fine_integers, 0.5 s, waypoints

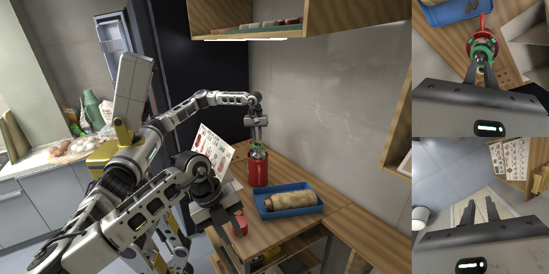R 426 -331 1183, 34 -6 -94, 89 35 30, 25. L 545 303 1104, 7 0 -100, -96 25 -6, 17. Base. Camera 455 -671 1630, -16 88 -46, 99 12 -12
42559,-33102,118266,16195,23048,2079,2461,54536,30269,110430,-18837,24442,-593,1744,0,0,0

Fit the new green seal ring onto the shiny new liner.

42552,-33096,118279,16194,23049,2084,2461,54466,29757,110027,-23735,20534,-31,3644,-1,0,2
